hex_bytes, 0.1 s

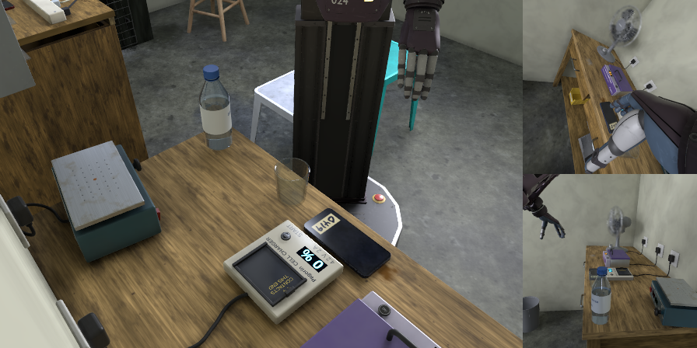R 267 430 714, 0 100 0, -18 0 -98, 81, tips 13 -10 103, 18 89 104, 3 90 105, -11 90 102, -24 88 86. Camera 655, -2 67 74, 100 3 0

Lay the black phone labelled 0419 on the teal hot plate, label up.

7AF8E68958088058DE000800800800800800800800800800800800800800800800
